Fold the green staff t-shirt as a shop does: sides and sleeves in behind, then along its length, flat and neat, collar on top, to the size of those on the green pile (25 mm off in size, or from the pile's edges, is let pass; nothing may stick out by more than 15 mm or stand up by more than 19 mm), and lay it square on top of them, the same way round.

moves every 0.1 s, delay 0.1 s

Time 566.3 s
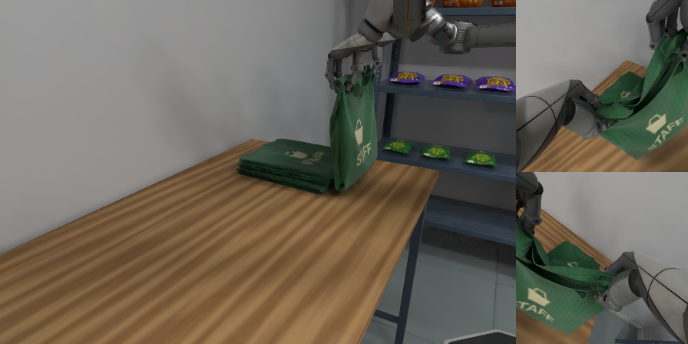C522 R582545561501600499414501551005t518544633i526564635m506566636r489559632e669516605 L557545519501600499578499437002t518455633i525437636m506436635r489441632e564462420

R485499509499500499500t502522490 L486499508499500499500t502480491e499502510
R485498508499500499500t502522490 L485498508499500499500t502480491e499502510
R486499508499500498500t502522490 L485499508499500498500t502480491e499503511
R486500508499500498500t502522490 L486500509499500498500t502480491e500503513
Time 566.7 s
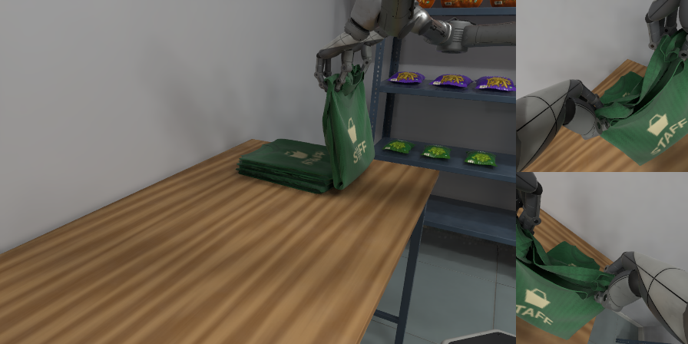C522 R576545565504600497414505551005t518544633i526564635m506566636r489559632e667515604 L551545523503600497578496437002t518455633i525437636m506436635r489441632e564462423

R486500509499500498500t502522490 L486500509499500498500t502480491
R486501509499500498500t502522490 L486500508498500498500t502480491
R485500509499500498500t502522490 L486501508498500498500t502480491
R485501508499500498500t502522490 L485501508498500498500t502480491
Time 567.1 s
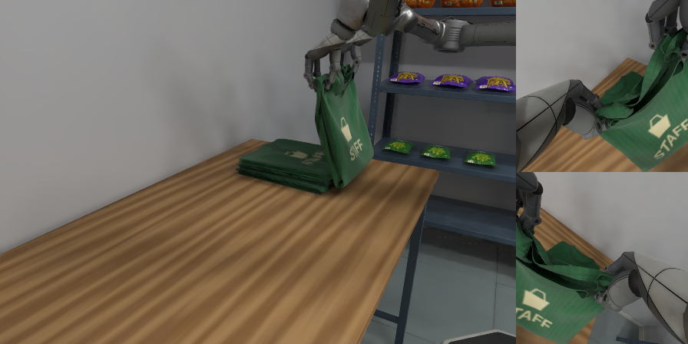C522 R569545569508600495415509551005t518544633i526564635m506566636r489559632e663515602 L544545527507600495577491437002t518455633i525437636m506436635r489441632e564463428

R486501507499500498500t502522490 L485501508t502480491
R486502508499500498500t502522490 L486502508498500498500t502480491
R487503509498500498500t502522490e488497493 L486503508498499498500t502480491
R486504508498500498500t502522490e487497492 L486504509498500498500t502480491
